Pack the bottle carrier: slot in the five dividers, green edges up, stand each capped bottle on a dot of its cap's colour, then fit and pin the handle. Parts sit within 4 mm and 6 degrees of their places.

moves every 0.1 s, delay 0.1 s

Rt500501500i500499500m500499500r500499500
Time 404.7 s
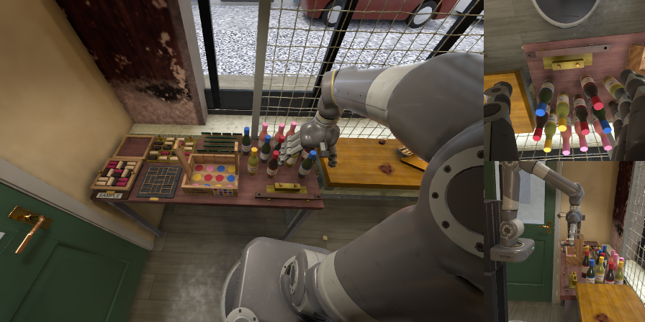C553 R561633347500600500402500519152t500408676i530590678m500590678r470590678e546527257

R500499500500502500500t500509500i500491500m500491500r500491500
R500498500500505500500t500512500i500488500m500488500r500488500
R500497500500511500500t500511499i500489499m500489499r500489499
R500495500500518500500t500508499i500490499m500490499r500490499
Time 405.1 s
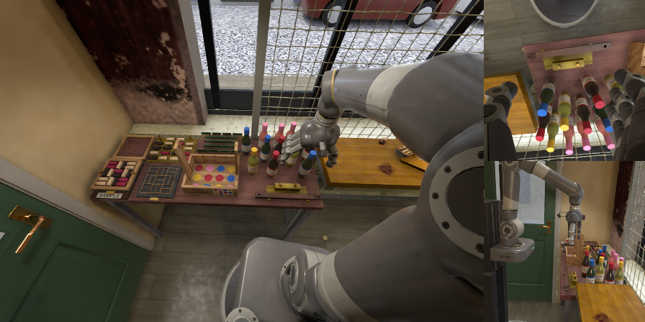C553 R561632347500600500404500528135t500419676i530578678m500578678r470578678e546527256

R500493500500525500500t500507500i500489500m500489500r500489500
R500491500500532500500t500506500i500488500m500488500r500488500
R500490500500537500500t500507500i500488500m500488500r500488500
R500489500500539500500t500507499i500488500m500488500r500488500
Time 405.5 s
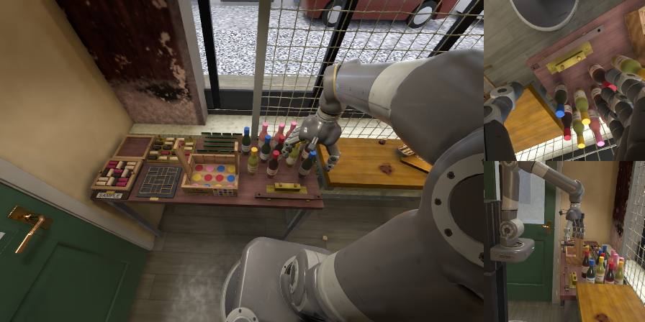C553 R561629347500600500427500569114t500427676i530564678m500564678r470564678e545527255

R500489500500539500500t500508499i500488500m500488500r500488500
R500490500500538500500t500509500i500488500m500488500r500488500
R500491500500533500500t500510500i500488500m500488500r500488500
R500493500500526500500t500511500i500488500m500488500r500488500
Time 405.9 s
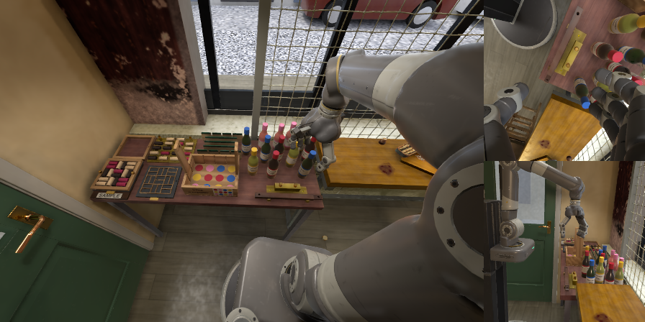C553 R561624347500600500476500597090t500436676i530549678m500549678r470549678e544527254

R500495500500519500500t500511500i500488500m500488500r500488500
R500497500500512500500t500511500i500488500m500488500r500488500
R500498500500506500500t500510500i500488500m500488500r500488500
Rt500512500i500488500m500488500r500488500
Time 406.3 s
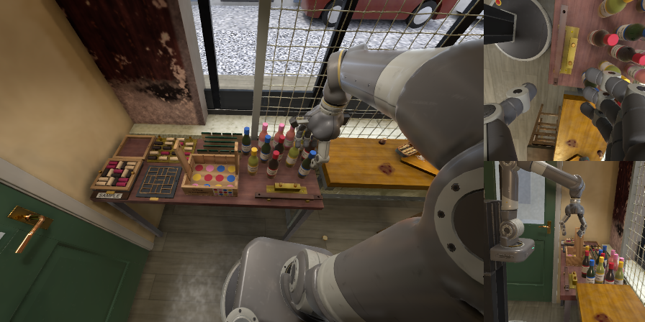C553 R561622347500600500497500600063t500448676i530535678m500535678r470535678e544527253

Rt500512500i500488500m500488500r500488500
Rt500512500i500488500m500488500r500488500
Rt500512500i500489500m500489500r500489500
Rt500512500i500495500m500495500r500495500
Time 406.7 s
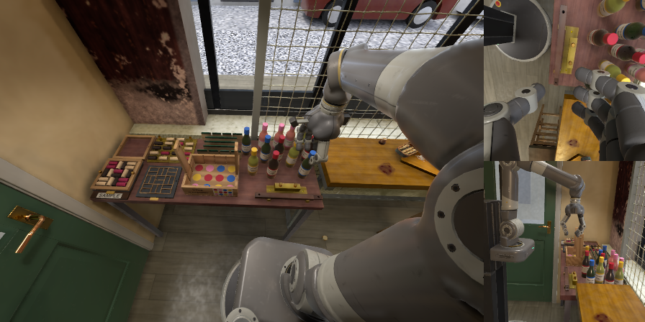C553 R561622347500600500497500600036t500462676i530521678m500521678r470521678e544527253

Rt500513500i500496500m500496500r500496500
Rt500513500 B500500498
Rt500513500i500498500m500498500r500498500 B500500492
Rt500506498i500496499m500496499r500496499 B500500484
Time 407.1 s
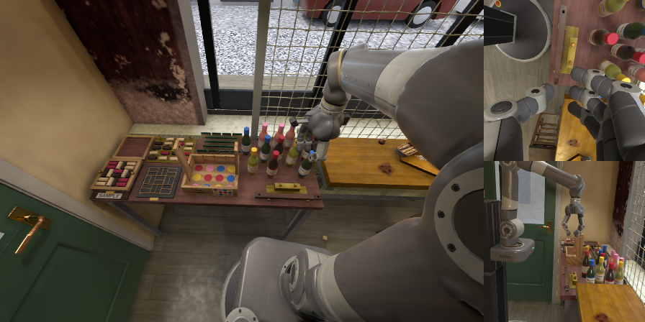C553 R561622347500600500497500600017t500476676i530517678m500517678r470517678e544527253

Rt500501500i500499500m500499500r500499500 B500500476
R501500500t500506498i500497499m500497499r500497499 B500500469
Rt500517494i500492497m500492497r500492497 B500500463
R501500500t500502500i500501500m500501500r500501500 B500500457
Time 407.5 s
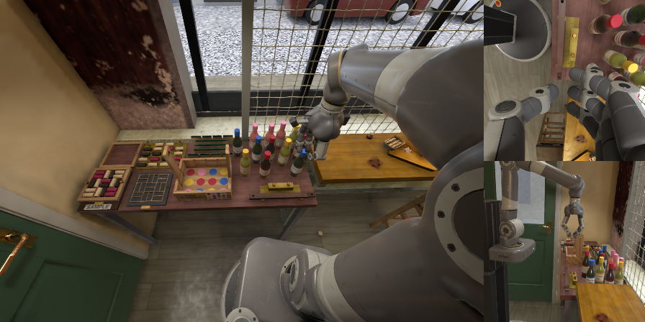C553 R561622347500600500497500600005t500484674i530513677m500513677r470513677e544527253

B500500450
R501500499 B500500444
Rt500497502 B500500439
B500500435
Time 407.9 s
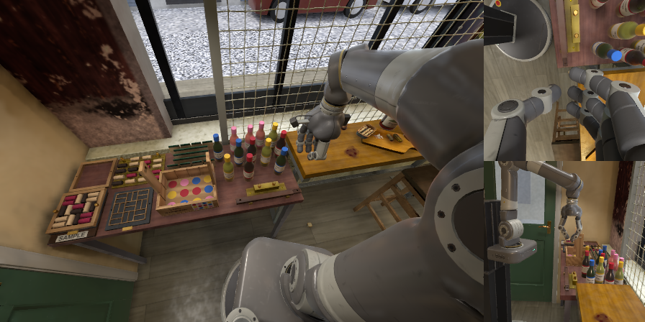C553 R561622347500600500497500600010t500482675i530516678m500515678r470515678e544527253

B500500431
B500500427
B500500424
R501500500 B500500421
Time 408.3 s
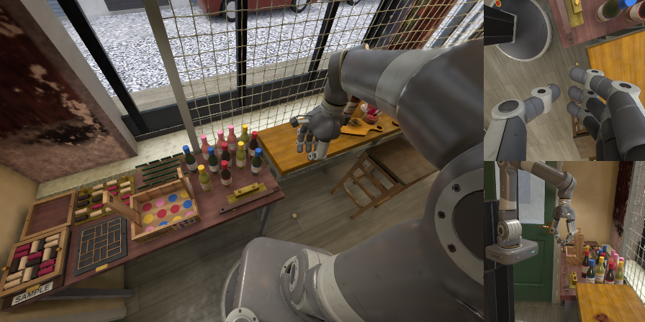C553 R561622347500600500497500600010t500482676i530516678m500516678r470516678e544527253

B500500419
B500500419
B500500418
B500500418
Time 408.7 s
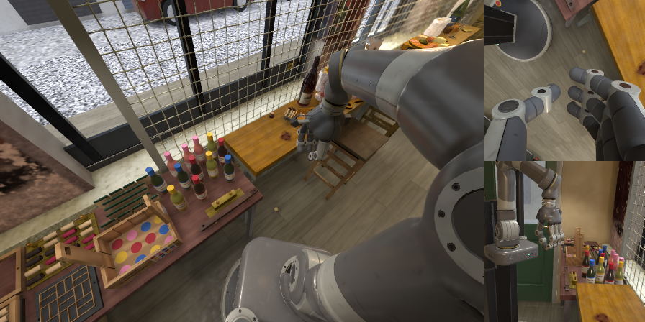C553 R561623347500600500497500600010t500482676i530516678m500516678r470516678e544527253

B500500420
B500500422
B500500423
B500500426
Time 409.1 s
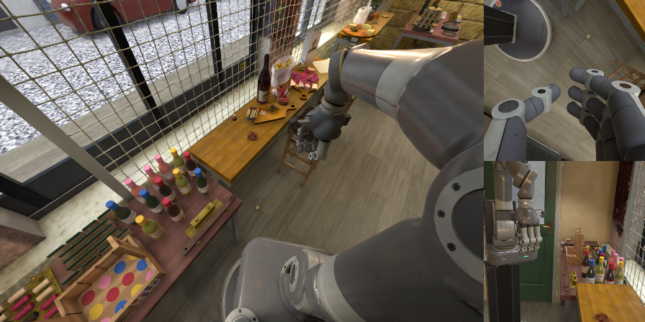C553 R561623347500600500497500600010t500482676i530516678m500516678r470516678e544527253

B500500430
B500500434
R499500500 B500500439
B500500444
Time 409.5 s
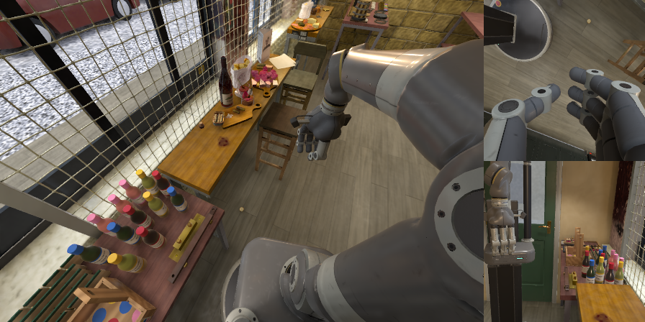C553 R561623347500600500497500600010t500482676i530516678m500516678r470516678e544527253

B500500450
B500500456
B500500462
B500500469
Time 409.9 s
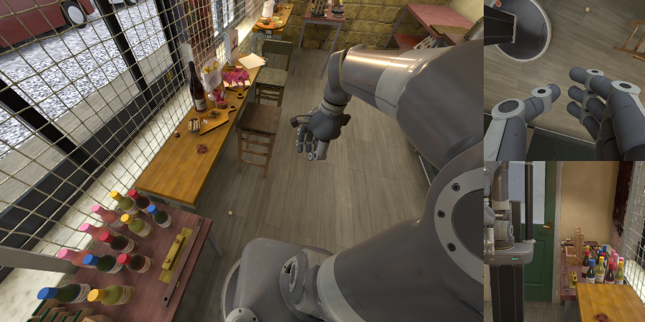C553 R561623347500600500497500600010t500482676i530516678m500516678r470516678e544527253

B500500476
R499500500 B500500483
B500500490
B498500497
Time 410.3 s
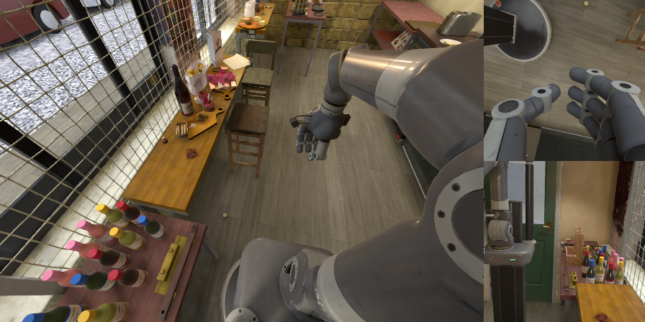C553 R561623347500600500497500600010t500482676i530516678m500516678r470516678e544527253

B489500500
B475500501
B462500501
B452500501
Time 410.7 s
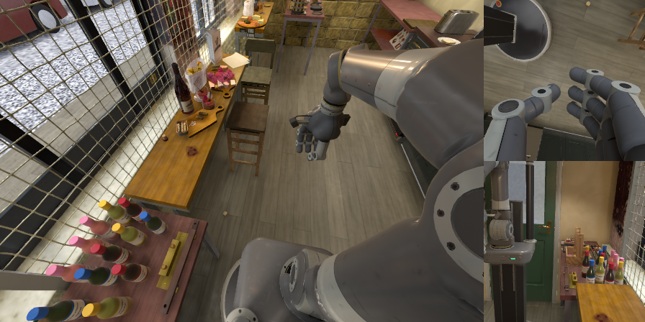C553 R561623347500600500497500600011t500482676i530516678m500516678r470516678e544527253

B445500500
B441500500
B442500500
B447500501
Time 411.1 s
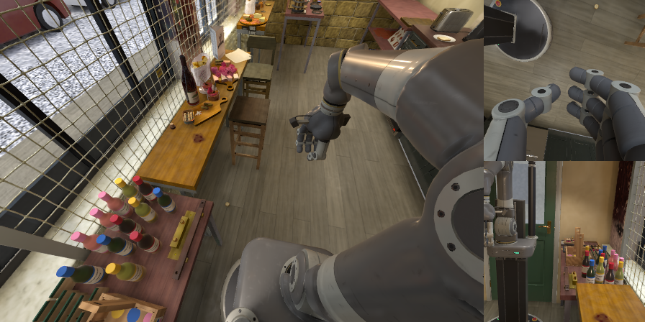C553 R561622347500600500497500600011t500482676i530516678m500516678r470516678e544527253

R500500501 B456500501
B468500500
B481500500
B494500501
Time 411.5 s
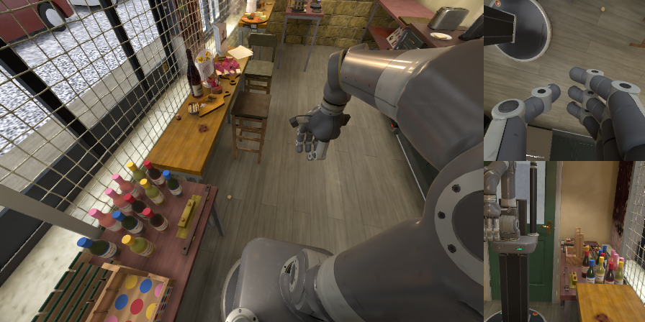C553 R561622347500600501497499600011t500482676i530516678m500516678r470516678e544527254

B500500506
B501500513
B500500521
R499499499 B500500529
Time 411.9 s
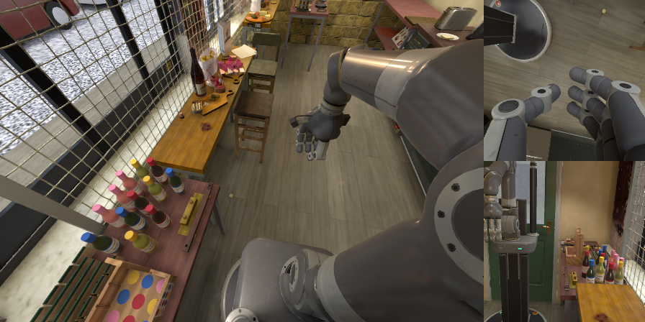C553 R561623347500600500497500600011t500482676i530516678m500516678r470516678e544527253

B500500536
B500500542
B500500549
R499500499 B500500555
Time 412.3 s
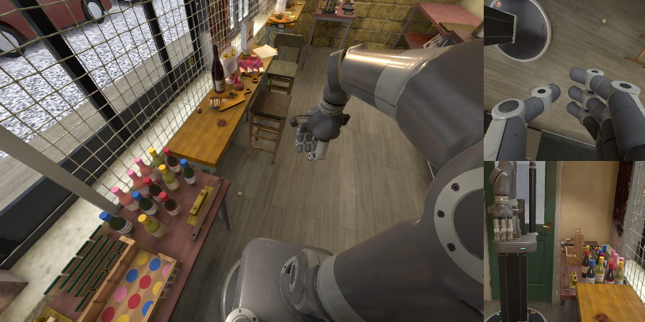C553 R561622347500600500497500600011t500482676i530516678m500516678r470516678e544527253

B500500561
B500500565
B500500569
B500500573
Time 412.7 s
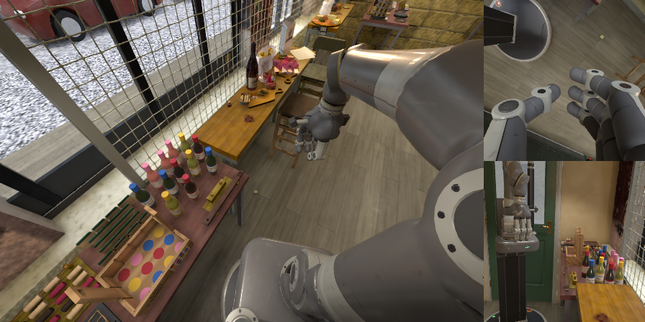C553 R560623347500600500497500600011t500482676i530516678m500516678r470516678e544527253

B500500577
B500500579
B500500580
B500500581
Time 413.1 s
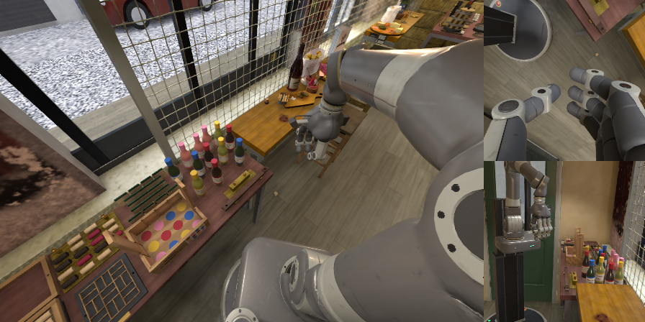C553 R560623347500600500497500600011t500482676i530516678m500516678r470516678e544527253

B500500581
B500500581
B500500580
B500500577
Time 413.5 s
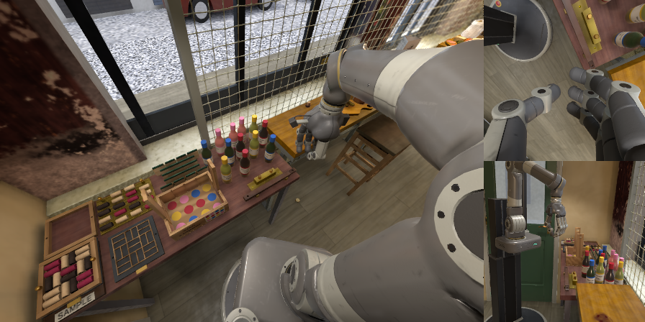C553 R561623347500600500497500600011t500482676i530516678m500516678r470516678e544527253

B500500575
B500500571
B500500567
B500500562
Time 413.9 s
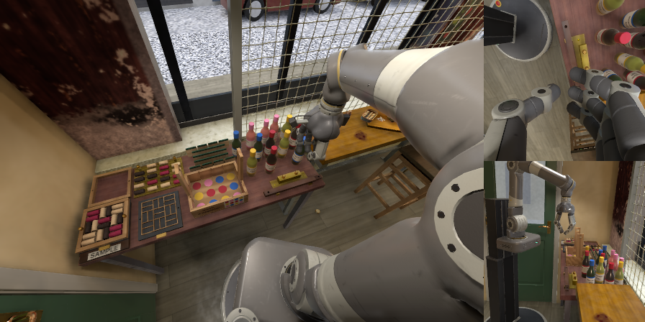C553 R561623347501600500497500600011t500482676i530516678m500516678r470516678e544527253

B500500557
B500500552
B500500545
B500500539
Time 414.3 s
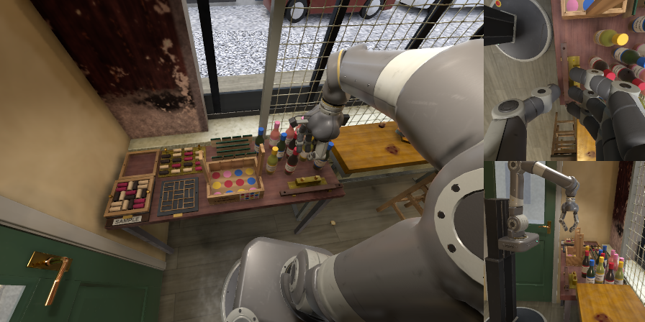C553 R561623347501600500497500600011t500482676i530516678m500516678r470516678e544527253

B500500532
B500500524
R501500500 B500500516
B500500509
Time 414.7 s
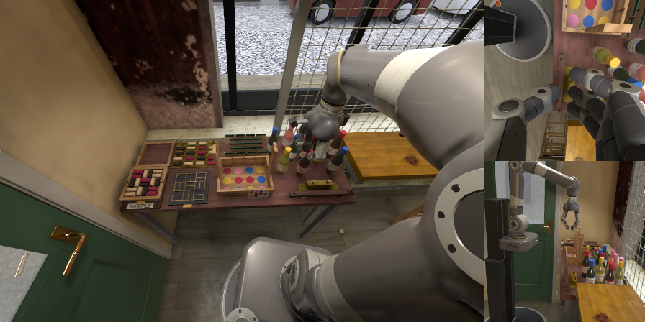C553 R561623347501600500497500600011t500482676i530516678m500516678r470516678e544527253

R501500500
hold
hold
R500495500
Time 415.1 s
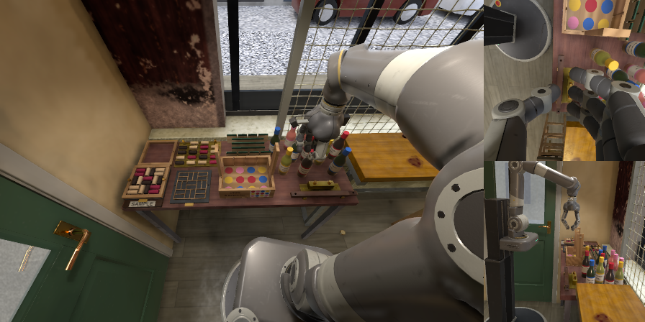C553 R561623347500600500497500600011t500482676i530516678m500516678r470516678e544527253

R500489500
R499480502
R497474505
R492480515
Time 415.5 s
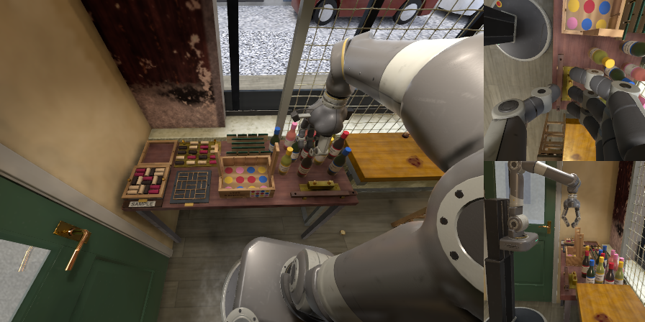C553 R560614348500600500497500600011t500482676i530516678m500516678r470516678e544527252

R486491526
R480503536
R477512541
R476518542
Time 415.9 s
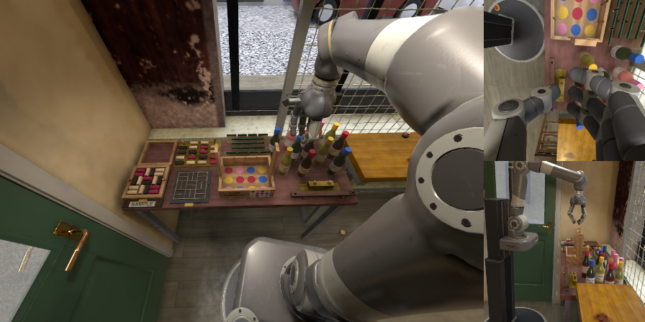C553 R552614362501600499497501600011t500482676i530516678m500516678r470516678e547527266

R477521542
R477522541
R477523541
R477523541502500500500
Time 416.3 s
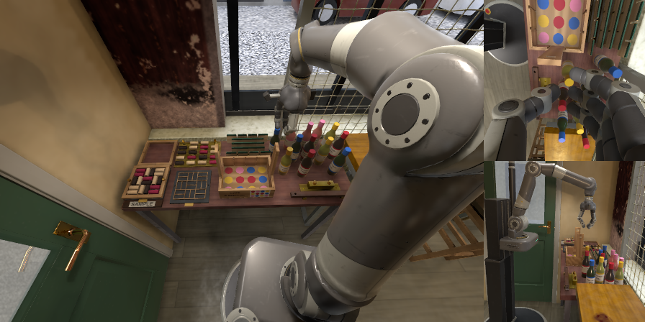C553 R542624381501600499497501600011t500482676i530516678m500516678r470516678e549532285

R478523541
R477523541
R477523541
R478523541
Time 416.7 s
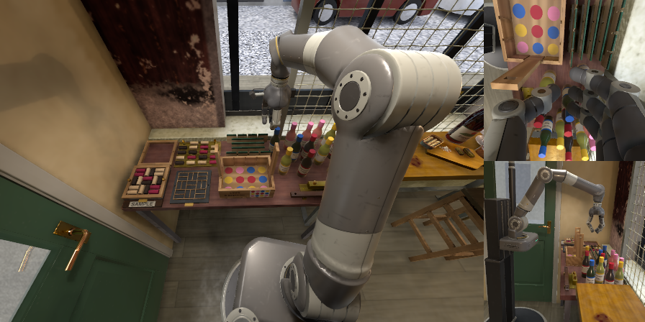C553 R532634399501600500497500600011t500482676i530516678m500516678r470516678e547542304

R478523540502500501500
R478525540
R479526540
R480529538
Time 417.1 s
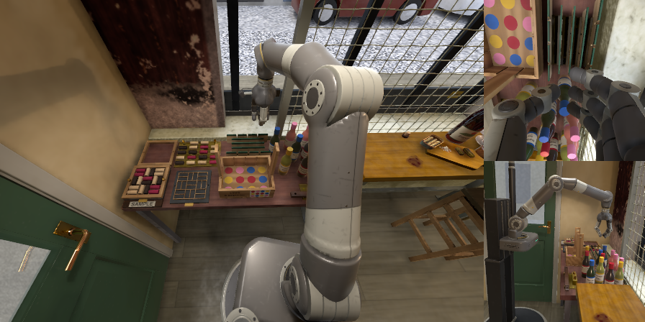C553 R522645417500600500497500600011t500482676i530516678m500516678r470516678e543556322

R480533535
R483537531
R486539527
R490538519
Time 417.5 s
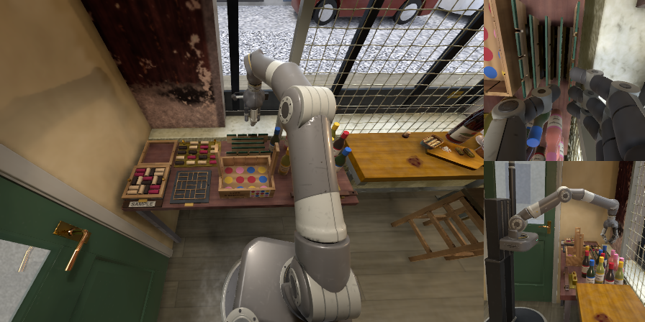C553 R514661430500600500497500600011t500482676i530516678m500516678r470516678e537574336

R495534511
R498524505
R499514502
R500506501
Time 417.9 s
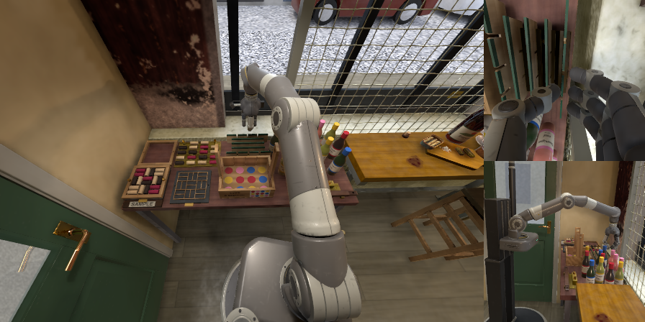C553 R513672434500600501497499600011t500482676i530516678m500516678r470516678e536581339

hold
hold
hold
R500503500
R500508500
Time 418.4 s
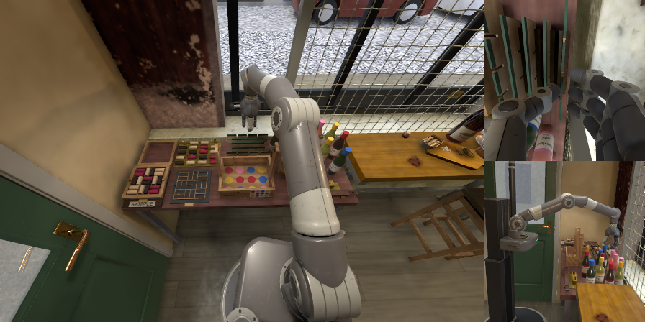C553 R513672434500600501497499600011t500482676i530516678m500516678r470516678e536581339

R501516500
R502521500501500500500
R502523500
R501520500
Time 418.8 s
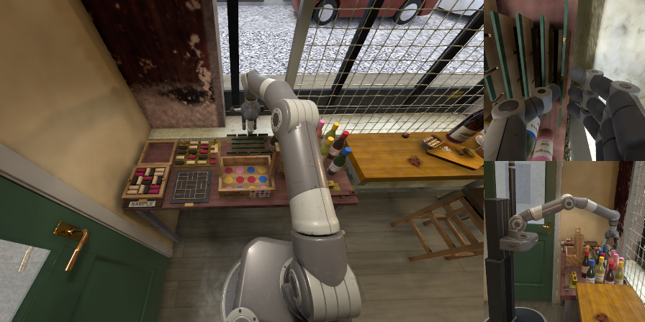C553 R513680434500600502497498600011t500482676i530516678m500516678r470516678e536583341

R500514502
R500509503t500505500i500497500m500497500r500497500
R500504501i500496500m500496500r500496500
Rt500505500i500496500m500496500r500496500
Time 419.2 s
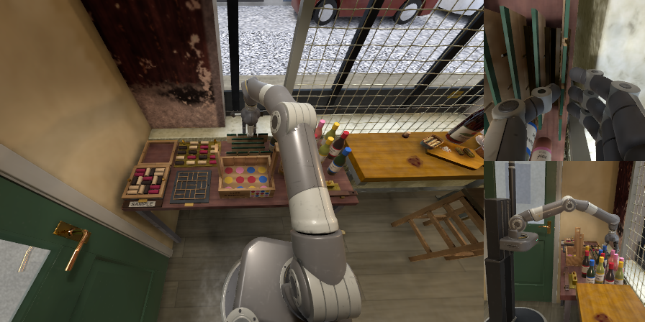C553 R513686435500600502497498600007t500484676i530515678m500515678r470515678e536586342

Rt500500499i500496500m500496500r500496500
Ri500496500m500496500r500496500
R501500500i500495500m500495500r500496500
Rt500507498i500498499m500498499r500498499
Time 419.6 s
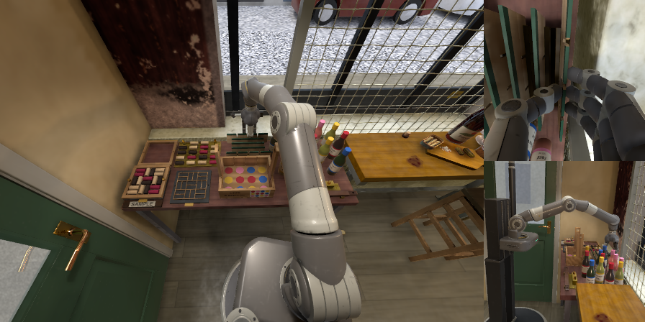C553 R513686435500600502497498600002t500484676i530510678m500510678r470510678e536586342

Rt500521491i500492496m500492496r500492496
Rt500533482i500486492m500486492r500485492
R500499500t500534479i500483491m500483491r500482491
R500494500t500533480i500482491m500482491
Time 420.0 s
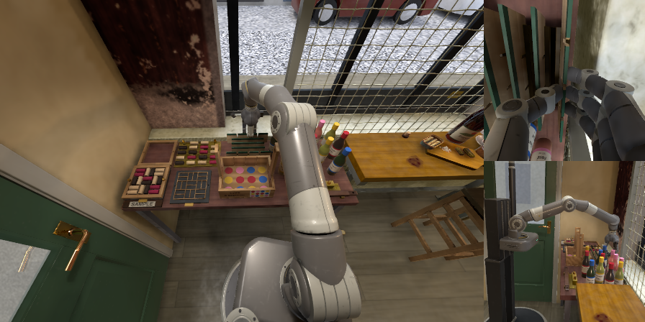C553 R514686434500600502497498600000t500488675i530509677m500509677r470509677e536586342

R500487500
R500475499
R499465497
R496457489
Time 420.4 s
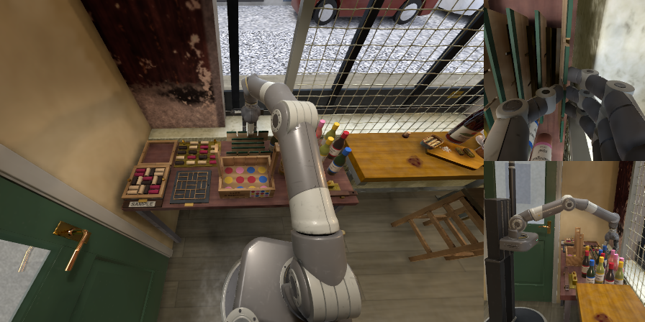C553 R513678434500600502497498600000t500488675i530509677m500509677r470509677e536581339

R493455480501500499500
R490462467
R488472457501500499500e504453466
R489482451501500499500
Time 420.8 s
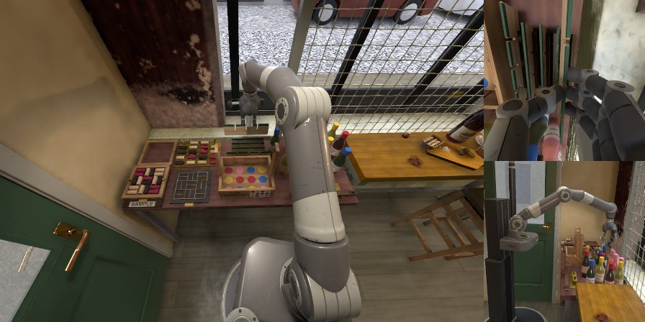C553 R510660423501600504497496600000t500488675i530509677m500509677r470509677e537562327

R492489448501500499500
R495494446502500499500
R498497445
R502500445501501499500
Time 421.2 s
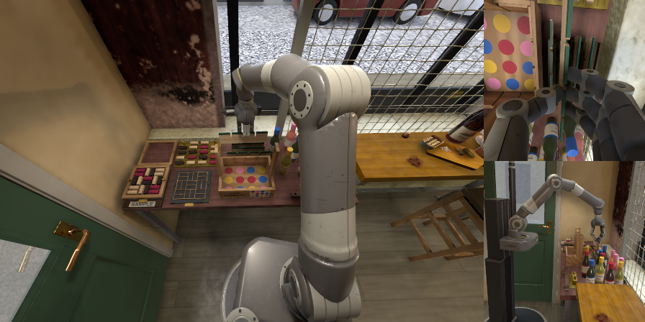C553 R507656400502600508497492600000t500488675i530509677m500509677r470509677e538544308

R506503448501501499500
R507507454501500499500
R507510463
R504512479
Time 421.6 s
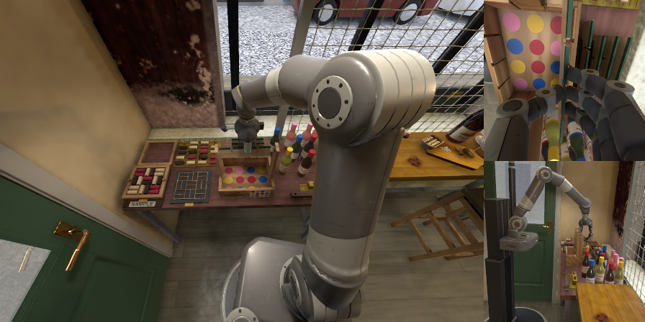C553 R509658379504599511497489599000t500488675i530509677m500509677r470509677e539536293

R502512492
hold
R500502500500500500500
hold
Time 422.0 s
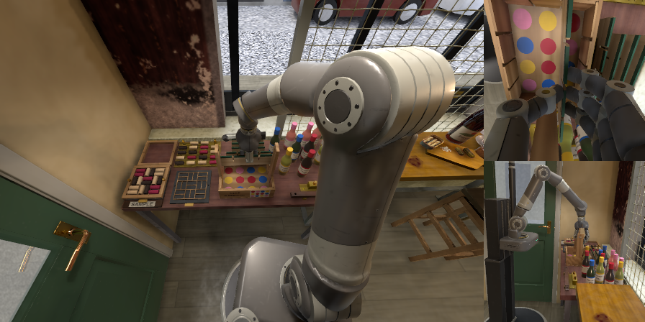C553 R510662375504599511497489599000t500488675i530509677m500509677r470509677e539536293

hold
R501504500
R501508500501500500500
R501509500
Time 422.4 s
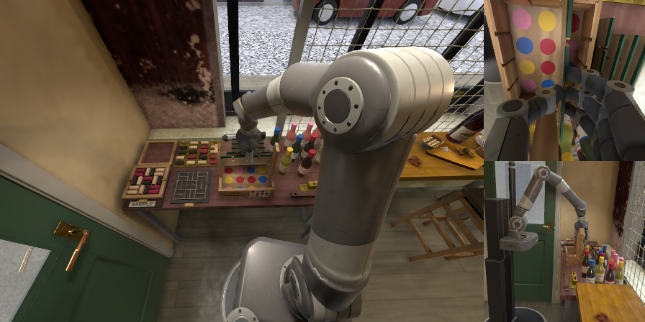C553 R510663375504599511497489599000t500488675i530509677m500509677r470509677e539536294

R500508500501500500500
R499506500
R498504499
R499504500500500501500t500531481r500481491
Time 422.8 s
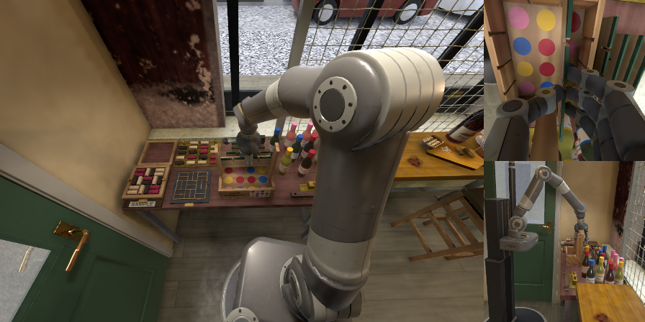C553 R510667375504599512497488599000t500488675i530509677m500509677r470509677e538537295

R500506500500500502500
R501507500500500502500
R501508500500499502500
R501512500500500502500
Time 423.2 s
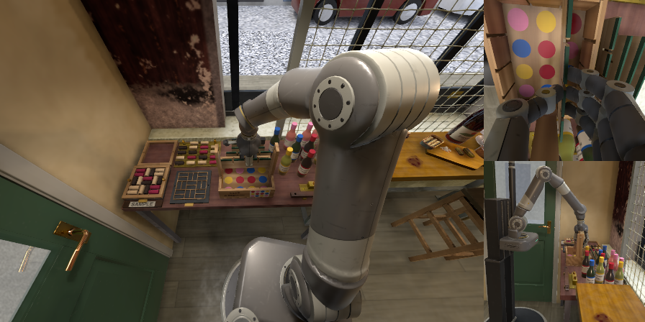C553 R510669375501599512497488599000t500488675i530509677m500509677r470509677e539537297

R501517500
R501522500
R501524500
R500522500
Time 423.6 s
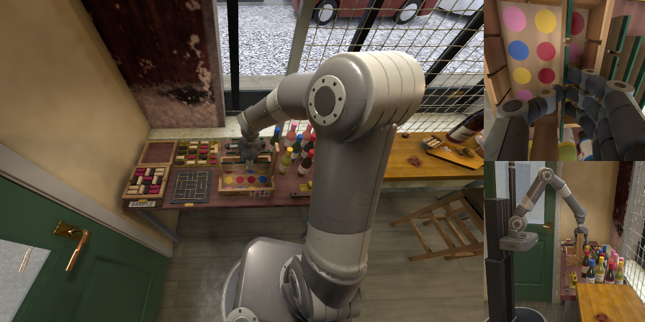C553 R510678375500599512498488599000t500488675i530509677m500509677r470509677e539541302

R500519500
R500514499
R500509500
R501505500
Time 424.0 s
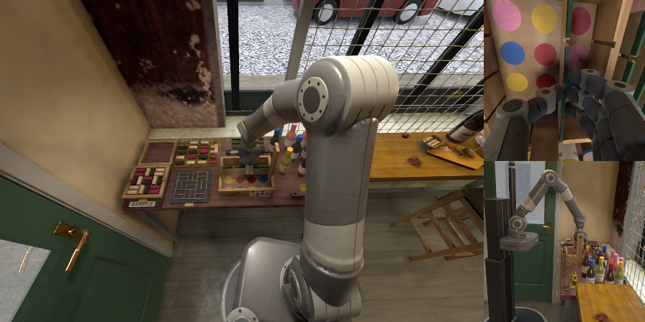C553 R510685375500599512498488599000t500488675i530509677m500509677r470509677e537543306

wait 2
Rt500517492i500490496m500490496r500490496
R500500500t500501500i500499500m500499500r500499500
R500495500t500499500i500501500m500501500r500501500
R501489501
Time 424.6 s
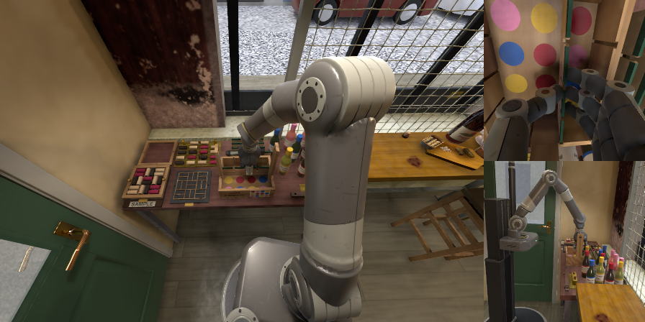C553 R510686375500599512498488599000t500487675i530510678m500510678r470510678e537543306

R502481506t500500499i500501499m500501499r500501499
R502476514498499500500t500499499i500502499m500502499r500502499
R504481532496499500500t500500499i500503500m500503500r500503500
R507491547495500500500m500503501r500504501
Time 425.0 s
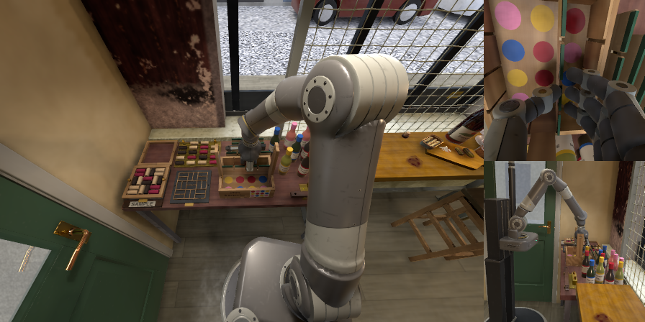C553 R511677380500599511497489599004t500484675i530512677m500511677r470511677e540543307

R508497548495500500500t500499500i500503501m500503501
R507498540496500500500t500498501r500503501
R505499527497500500500i500502501m500502501
R503500517
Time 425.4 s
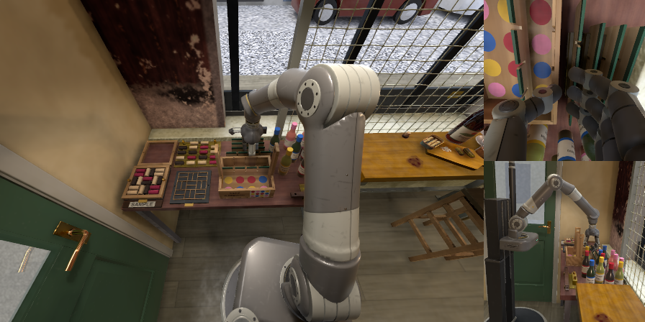C553 R514676398500600503497497600008t500483675i530515678m500515678r470515678e541553319

R501500508500500500500m500501500
Rt500499500i500501500
hold
hold
